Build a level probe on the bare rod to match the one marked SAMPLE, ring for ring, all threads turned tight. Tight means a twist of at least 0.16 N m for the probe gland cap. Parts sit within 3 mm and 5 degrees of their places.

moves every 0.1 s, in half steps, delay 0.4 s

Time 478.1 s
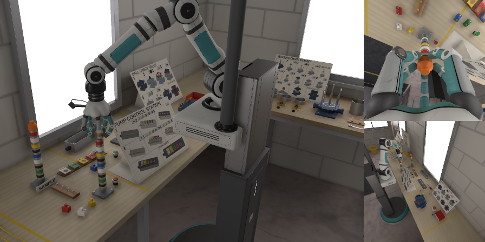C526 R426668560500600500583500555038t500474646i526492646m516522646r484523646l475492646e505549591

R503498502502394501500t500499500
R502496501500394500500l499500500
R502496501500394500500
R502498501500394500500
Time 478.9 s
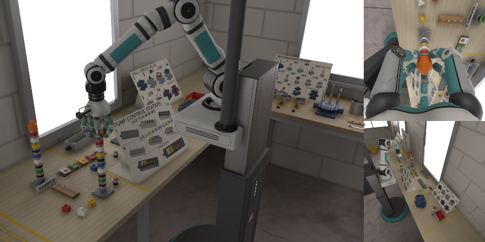C526 R426667560500600500466500594041t500471646i527491646m517523647r483524647l472491647e505548591

R502498501500394500500
R502496501500394500500
R504496501500394500500
R504498501500394500500
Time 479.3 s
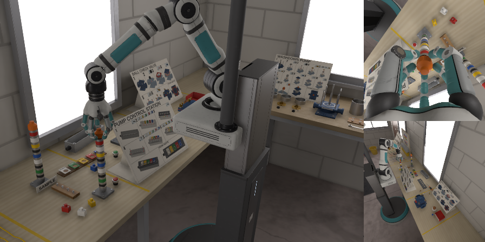C526 R426667560500600500409500541042t500471646i527491646m517523647r483524647l472491647e505548591

R502498501500394500500
R502498501500394500500
R502498501499394502500
R504498501499394502500
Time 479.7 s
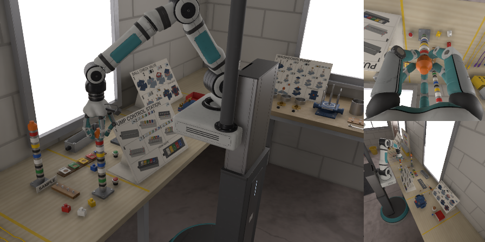C526 R426667560500600500407500463042t500471646i527491646m517523647r483524647l472491647e506548591

R504496501500394500500
R502496501500392500500
R502498501500392500500
R503498502502394501500
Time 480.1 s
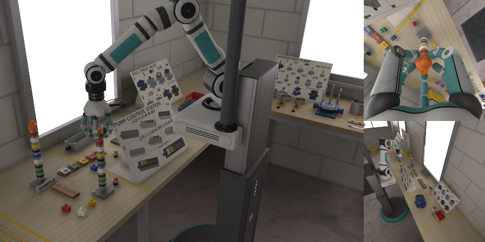C526 R426667560500600499461499408042t500471646i527491646m517523647r483524647l472491647e506548592

R504498501500394503500
R503498500499394502500
R502498501500394500500
R502498501500394500500
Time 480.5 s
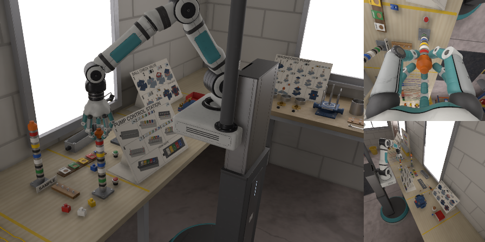C526 R426667560500600500540499408042t500471646i527491646m517523647r483524647l472491647e506548591

R502498501500398500500t500501500m499498500r501498500l502500500
R503496502500422500500t500504500i496501500m497495500r503496500l505502500
R504496501499452502500r503495500
R504498501499476502500t500505501m496495500r503495500l505502500
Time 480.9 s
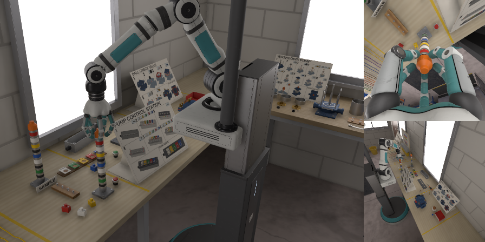C526 R426667560500600500594500465042t500471646i527491646m517523647r483524647l472491647e506548591

Rt500505500i496501500m499499499r503495499l505502499
R502498501t500505500i496501500r504495500l505501500
Rt500500499i496502500r501499499l501500499
R502498501500506500500t500506497i494502497m494491496r505494496l508502496
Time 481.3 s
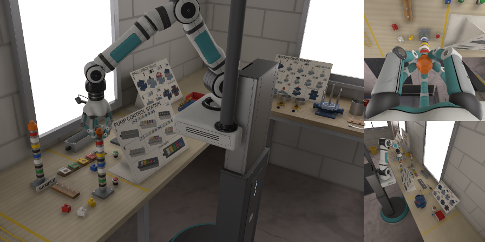C526 R426667560500600499599500514034t500475646i524492646m515520647r485520647l476493647e506548592

R502500501500540500500t500512494i486504492m489484491r510486491l516505491
R502498501500580500500t500515493i482506489m487482489r512483489l520506489
R502498501500600500500t500512494i486505492m489485491r509486491l515505492
R502498501500604500500t500513493i484506491m488484490r510484490l517505491
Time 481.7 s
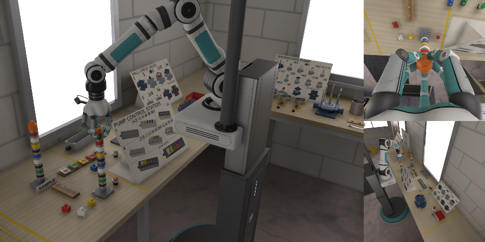C526 R426667560500600499599500515031t500476647i522493647m515520647r487518647l478493647e506548592

R503498502500604500500t500515492i482506489m487482488r511482488l519506489
R503498502500604500500t500516492i480507488m486480487r512481487l521507488
R504498501500604500500
R504498501500604500500
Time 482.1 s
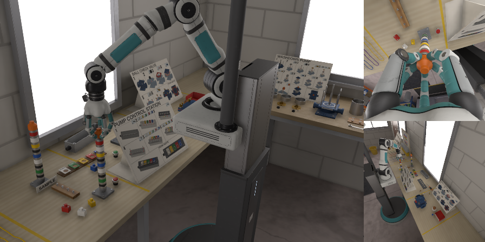C526 R426667560500600499591500458028t500478646i521493646m513518646r488517646l479494646e506548591

R504498501498604499500r512481487
R504498501498604499500
R504498501501604498500
R504498501501604498500
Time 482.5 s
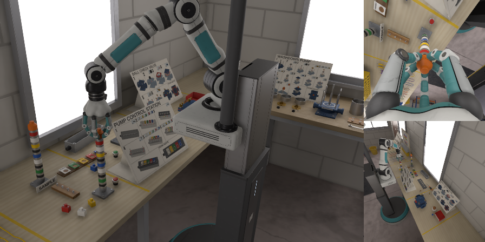C526 R426667560500600500535500406027t500478646i521493646m513518646r488517646l480494646e506548591

R504498501500604500500
R504498501500604500500
R504498501500604500500
R503498500498604499500
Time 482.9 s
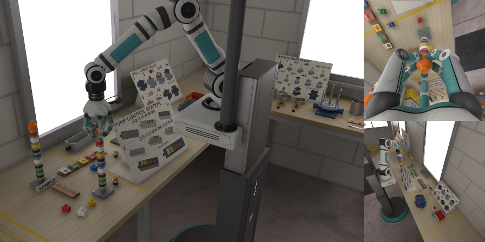C526 R426667560500600500458500409027t500478646i521493646m513518646r488517646l480494646e506548591

R503498500497604500500
R504498498500604500500
R504498498500604500500
R503498500500604500500
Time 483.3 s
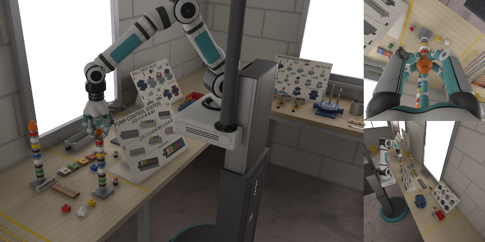C526 R426667560500600500406500465027t500478646i521493646m513518646r488517646l480494646e505548591

R503498500500604500500
R503498500500604500500i480508488m487480487r511480487l520508488
R503498500499606502500
R503498500499606502500
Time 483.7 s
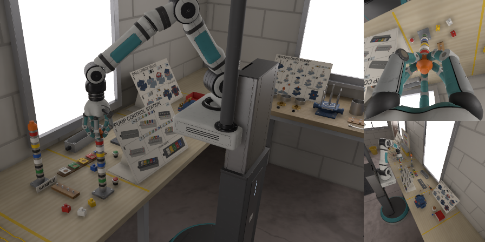C526 R426667560500600500409500541027t500478646i521493646m513518646r488517646l480494646e506548591

R503496500500604500500
R501498498500604500500
R503498500500604500500
R503496500499604502500t500513494i484506491m490484491r509483490l516506491
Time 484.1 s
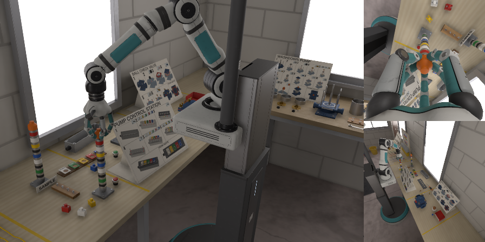C526 R426667560500600500465500594027t500478646i521493646m513518646r488517646l480494646e506548591

R502498501499604502500t500505498i493502497m496494497r504493497l506502497
R502498501500600500500t500499500i500499500m499500500r499500500l499500500
R502498501500564500500i501500500m500501500
R502498501500524500500r500500499
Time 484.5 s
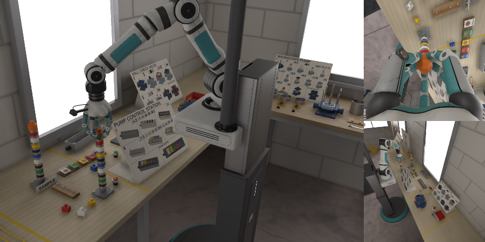C526 R426667560500600500541500591027t500478646i521493646m513519646r488517646l480494646e506548591

Rt500499499i501500499m500500499r500500499l500500499
Rt500498499i502500499m501502499r499502499l498499499
Rt500495500i505499500m503504500r496505500l495498500
Rm503504500r495505500l495498500
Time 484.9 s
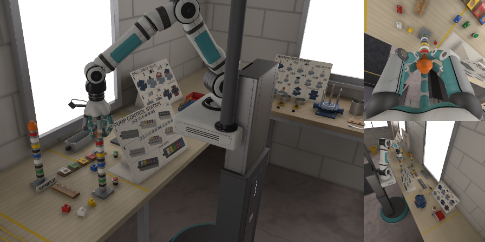C526 R426667560500600500584500554031t500476647i523492646m514520647r487519647l478493647e506548591

R503498500500488500500i503499501m502502500r497503500
R503498500500472500500m501500500r499501500
R504498501500446500500
R503498502499416502500
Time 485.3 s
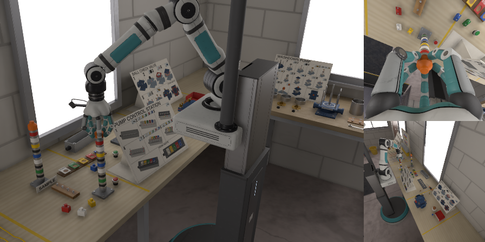C526 R426667560500600500584500554038t500473646i526492646m516523647r485522646l475492646e505548591

R502498501499398502500
R502498501500394500500
R504498501500394500500
R504498501500394500500
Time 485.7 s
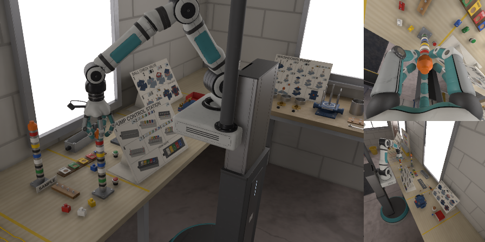C526 R426667560500600500564500577042t500471647i528491647m517524647r483524646l472491646e506548591

R502498501500392500500
R502498501499392502500
R502498501499394502500
R503498502500394500500
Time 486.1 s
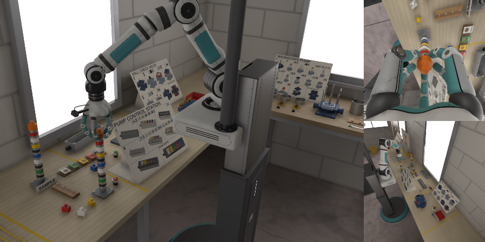C526 R426667560500600500490500600042t500471647i528491647m517523647r483524646l472491646e506548591

R503498502500394500500
R503498500500394500500
R503498500502394501500
R502498501500394503500
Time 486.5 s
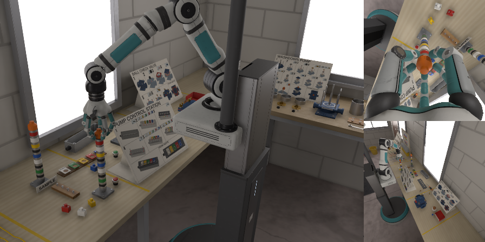C526 R426667560500600499421500562042t500471647i528491647m517523647r483524646l472491646e505548591

R503498502499394502500
R503498502500394500500
R503498500500394500500
R503498500500392500500
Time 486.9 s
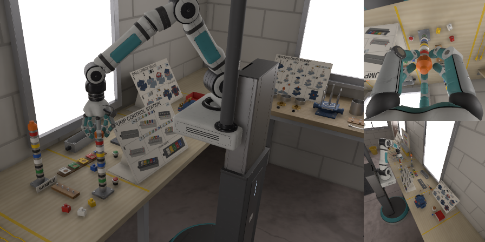C526 R426667560500600500401500487042t500471647i528491647m517523647r483524646l472491646e506548591

R504498501500392500500
R503498502502394501500
R502498501502394501500
R503498500500394500500
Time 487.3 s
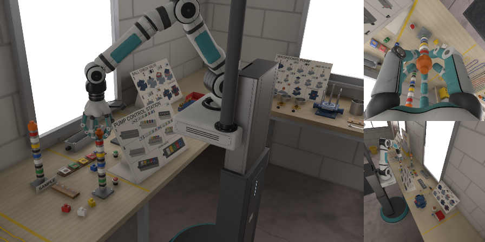C526 R426667560500600499441499420042t500471647i528491647m517523647r483524646l472491646e506548591

R503498500500394500500
R502496501499394502500
R502496501499394502500
R503498502500394500500
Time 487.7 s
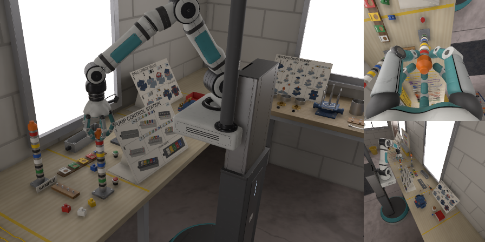C526 R426667560500600500517500401042t500471647i528491647m517523647r483524646l472491646e505548591

R503500502500394500500
R503498500500394500500t500501500
R503498500499416502500t500504500i496501500m497497500r502497500l503501500
R503498502499446502500t500505500i495501500m497496500
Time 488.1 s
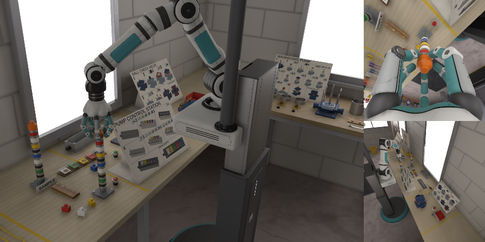C526 R426667560500600499582500443042t500471647i528491647m517523647r483524646l472491646e506548591

R503498502500472500500t500505500m497496500r502496500l504501500
Rt500505500i495501500m497496500r502496500l504501500
Rt500505500i495502500m497496500r502496500
Rt500500499i500500499m497495500r503497501l504501501
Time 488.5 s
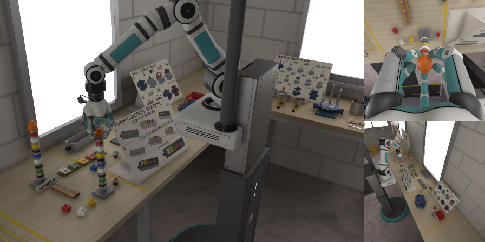C526 R426667560500600499600500508039t500473647i526492647m516522647r484523646l473492646e506548591

Rt500499499i500500499m500499499r500501500l504501500
R503498500500532500500t500502499i497501499m498497499r501499499l501500500
R502498501500574500500t500510497i488504495m493491495r506492495l508503496
R502498501500596500500t500515494i480507490m487485490r511485491l515504491
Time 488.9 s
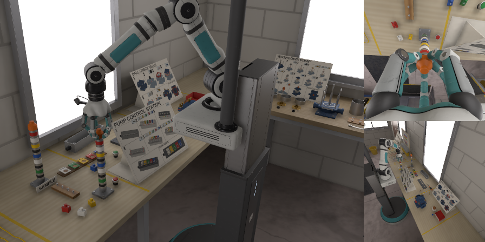C526 R426667560500600500599500516030t500478647i523493648m513519647r486519647l477493646e505548591

R504498501500602500500t500517492i477508487m485481486r513482488l520505488
R504498501500604500500t500517491i477508486m484480485r514482487l521504487
R503498500500604500500i477508487l521504488
R503498500500604500500m485481486
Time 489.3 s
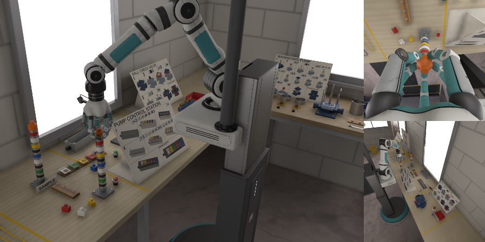C526 R426667560501600500598499480028t500478647i522493647m514518647r487518646l478494647e505548591

R503496500500604500500
R503496500500606500500
R503498500500606500500
R503498500500604500500
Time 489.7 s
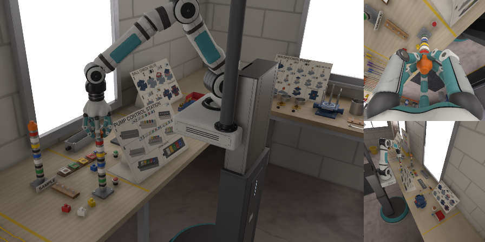C526 R426668560500600500556500417027t500479647i522493646m513517647r487517646l479494646e505548591

R503498500500604500500
R503498500500604500500m484482486l521503488
R503498500500604500500
R503498500499604502500r515484488
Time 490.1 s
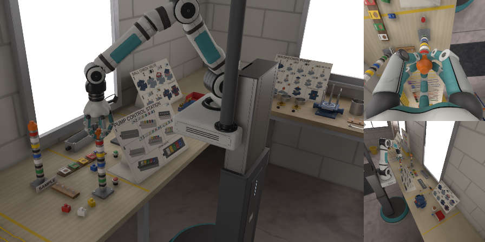C526 R426668560500600500481500402027t500479647i522493647m513517647r487517646l479494646e505548591

R503498500499604502500
R503498500500604500500
R503498500498604499500
R503496500500604500500
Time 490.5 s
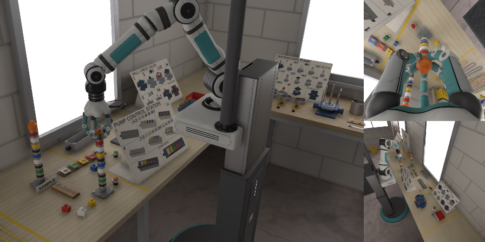C526 R426668560500600500417500444026t500479647i521493647m512517647r487517646l479494646e505548591

R503496500500604500500
R503498500499604502500
R503498500499604502500
R503496500500604500500
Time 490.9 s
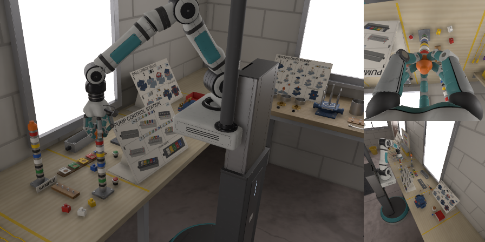C526 R426668560500600500402500519027t500479647i521494647m512517647r487517646l479494646e505549591

R503498500500604500500i478506487r516484487l522502488
R503498500500604500500
R503496500500604500500
R503496500500604500500
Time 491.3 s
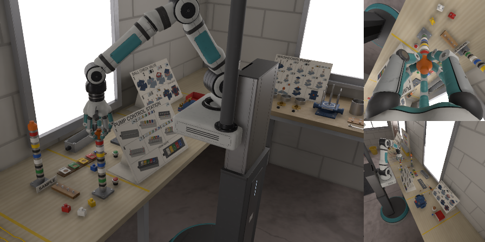C526 R426668560500600500443500582027t500479647i521494647m512517647r487517646l479494646e505548591

R503498500500604500500t500515492i480506489m485484488r514485489l519503489
R503498500500604500500t500507497i490503496m493492496r507493496l509501496
R503496500500604500500t500499500i499500500m500499500r500499500l500500501
R504498501500574500500i501500500m500501500r500501500l499500500
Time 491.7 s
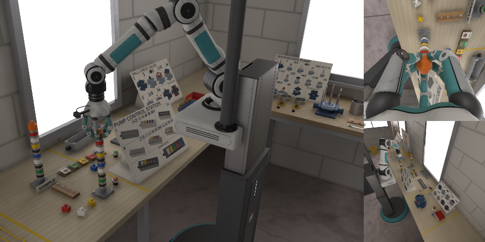C526 R426668560500600500518500598027t500479647i521494647m513517647r487517646l479494646e505549591

R504498501499532502500r500500499
Rt500500499i500500499m500501499r499500499l500499499
R503498502500500500500t500498499i501500499m500501499r499501499l499499499
Rt500494500i505499499m502505499r496504500l494497500
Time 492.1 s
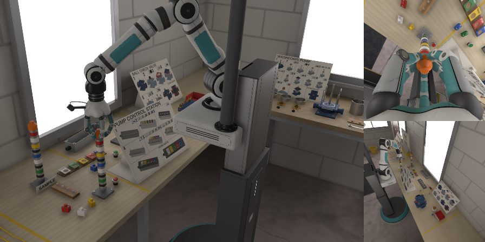C526 R426668560500600500580500560029t500478647i523493647m514518648r486518647l478494647e505548591

Rt500493500i505498499m503505499r497505500l493496500
R503498500t500496500i503499500m502503500r498504501l495497501
R503498500500490500500l499499500
R502498501500474500500l501500500
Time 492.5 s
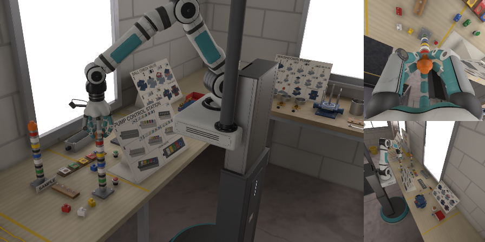C526 R426668560500600500584500554032t500476646i524492647m515520647r485519646l477494646e505548591

R503498502500450500500
R503498502500424500500
R503498500499410502500
R503498500499406502500
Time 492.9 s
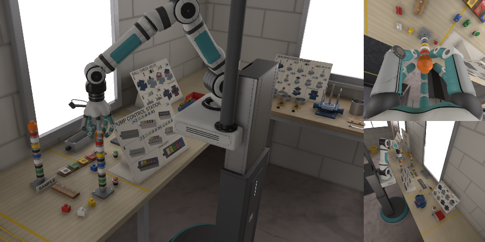C526 R426668560500600500581500559042t500471646i528491646m517524647r483524647l471491646e505548591

R503498502500404500500
R503498502500404500500
R502498501500404500500
R502498501500404500500
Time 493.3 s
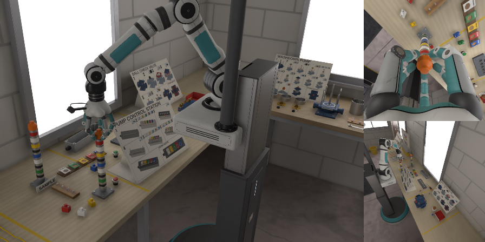C526 R426668560500600499536501593042t500471646i528491646m517523647r483524647l472491646e506548591

R503498500500404500500
R503498500499404502500
R502498501499404502500
R503498502500406500500
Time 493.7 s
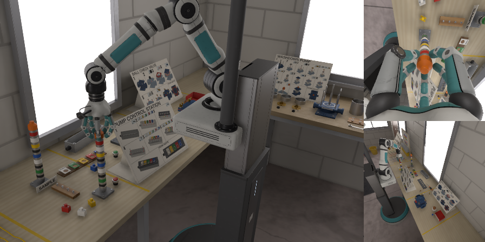C526 R426668560500600500465500594042t500471646i528491646m517523647r483524647l472491646e505548591

R503498502500406500500
R503498500500404500500
R502498501500404503500
R502498501500404503500l499500500
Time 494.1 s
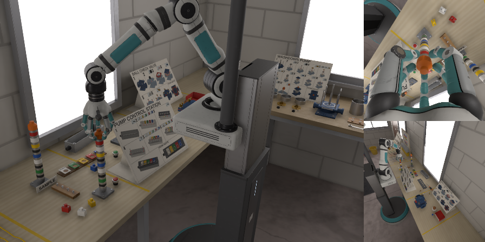C526 R426668560500600499412500547042t500471646i528491646m517523647r483524647l472491646e505548591

R504496501500420500500t500503500i497501500m498497500r502497500l503501500
R504498501500446500500t500505500i495501500m497496500r503496500
R502498501500472500500m497496500r503496500l504501500
R502498501500490500500t500505500i495501500m497496500r503496500l504501500
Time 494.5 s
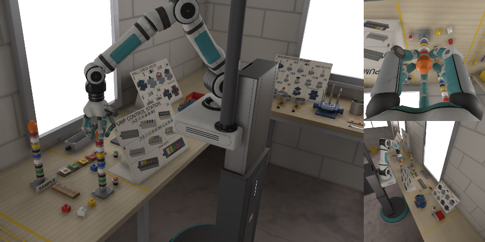C526 R426668560499600500403499478042t500471646i528491646m517523647r483524647l472491646e506548591

Rt500505500i495502500m497496500r503496500l504501500
Rt500502500i495502500m497496500r503496500l504501500
Ri498501499m499498499r502498499l501501500
R504500501500524500500t500507496i489503494m493491494r507491494l510503495
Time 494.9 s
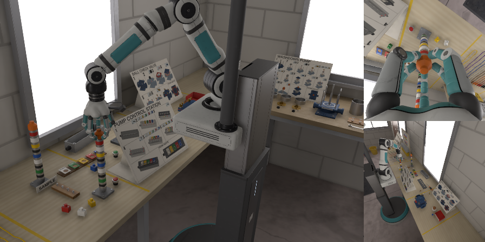C526 R426668560500600500416500445033t500475646i524492647m514520647r485520647l475492646e505548591

R503500502500560500500t500514493i481506489m489484489r512484489l518506490
R503498502500584500500t500516491i478507487m486481486r513481486l522506487
R504498501500590500500m486482487
R504496501500592500500m486483487
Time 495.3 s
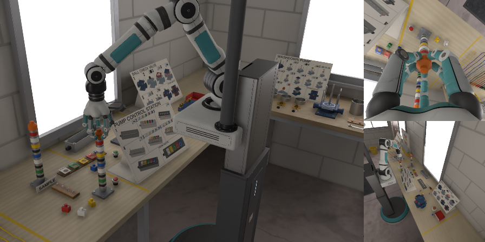C526 R426668560500600499415500447030t500477647i522493647m513518647r487519647l477492647e505548591

R504496501500592500500r512482488l520504489
R504496501500590500500
R504496501500590500500
R504496501500588500500
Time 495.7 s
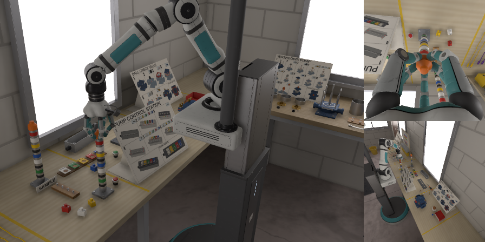C526 R426668560500600500400500506027t500478646i521494646m513517646r488518646l478494646e505548591

R504496501500580500500
R503496500500574500500m484484488l521502489
R503496500500570500500
R503496500499564502500i480510487m481486487r508480488l521499489
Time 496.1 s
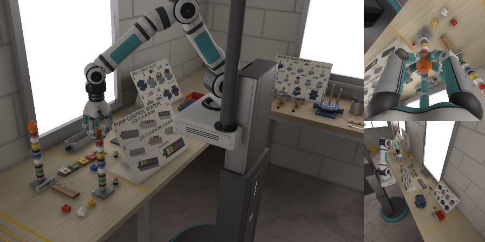C526 R426668560500600500426500567027t500478646i521493646m513516646r488518646l478494646e505548591

R503496500499560502500
R502496501500544500500i482514488m477489487r503477488l519498490
Ri485515489m476490487r501475488l520497490
R506496502500506500500i487517490m475492488r500474488l522495489
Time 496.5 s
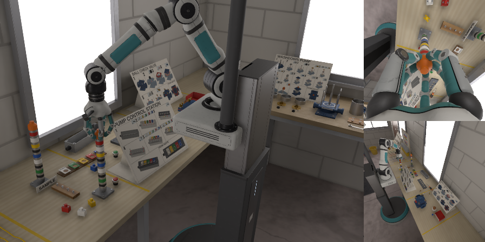C526 R426668560500600500471500596027t500478646i520490646m517514646r492520646l478496645e505548591

Ri488518490m474493487r500473487l524494488
Rt501514493i488516490m476492488r501474487l523495488
Rt500507497i493506496m489495495r502488495l511499495
R506496502500500500500t500500499i500499500m500499500r501500500l500501500
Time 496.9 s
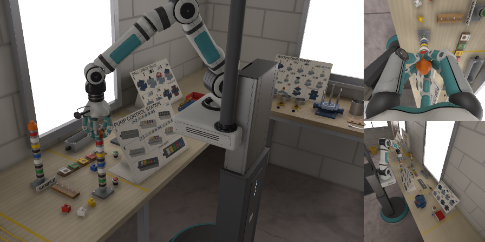C526 R425668560500600500494500600027t500479645i516489645m517512645r494521646l478496645e505548591

R504484501t500499500m500501500r499500500l499500500
R503464500i501500500m500501500r499500500
R503436500t500500499m499501499r499500499
R504414501t500499499i500501499m499501499r499499499l500499499
R518410506t500494500i507500500m502508500r494503500l495497500
R536414513t500490501i512500501m503512501r490505501l491494501
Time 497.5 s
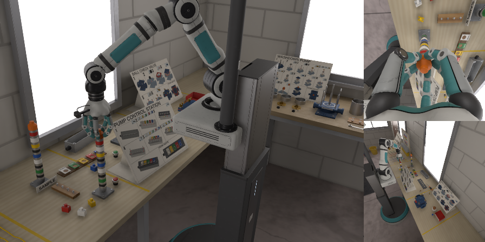C526 R426665560500600500494500600032t500477646i519487646m520513646r492524647l475496646e507548592

R559434518t500488501i515500501m504514501r488507501l489494501
R582462525t500487501i515499501m504513501r489508501l488494501
R595482528t500488500i513498500m505512500r490509500l488495500
R595488528t500488500i513497500m506511500r492510500l488495500
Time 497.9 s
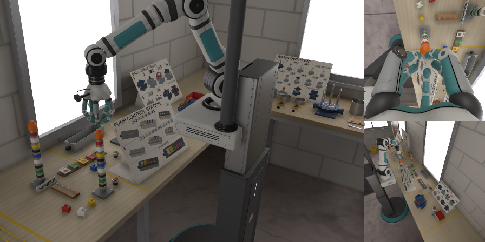C526 R429647561500600500494500600039t500472646i523488645m520519646r488525646l472494646e517542596

R583492524t500489500i512497500m507511500r492510500l488496500
R565494520t500490500i511497500m506509500r493509500l490496500
R542496515t500494500l494498500
R518498506
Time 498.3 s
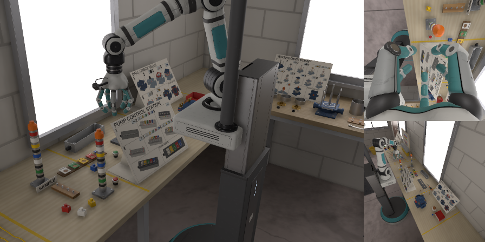C526 R448641567499600500494500600069t500456646i540487646m525533646r476534647l458487646e535537602

Rm501502500r499501500
hold
hold
hold
